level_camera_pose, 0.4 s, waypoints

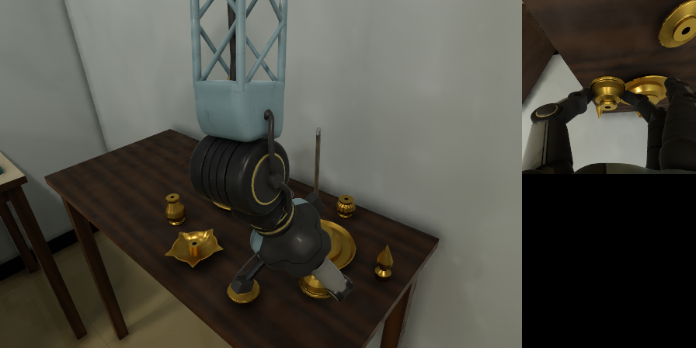R 73 434 422, 38 87 31, -58 -3 81, 47, tips 0 -39 175, 30 101 174, 0 32 178, -30 101 174. Camera 522, -2 50 86, 100 4 0
R518609356538587531442497581047t500500500i500500500m500500500r500500500

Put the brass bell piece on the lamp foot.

R514585359539587529445497584033t500527491i500495502m500460483r500495502
